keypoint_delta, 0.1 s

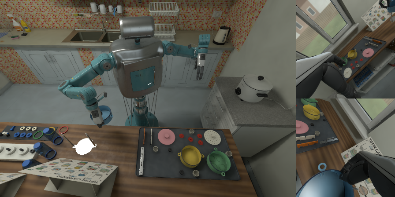R -297 725 456, -9 96 28, 30 29 -91, 0, tips 15 39 124, 21 52 125, 5 53 125. L 350 589 781, 0 100 0, 7 0 100, 96, tips 15 12 123, 21 -106 124, 4 -106 125. Base. Camera 991, 0 74 67, 100 0 0

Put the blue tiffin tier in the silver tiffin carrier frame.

R501500499499499502499499502t502517493i499489495m500495498 L501500500500501499500501499 B493501482
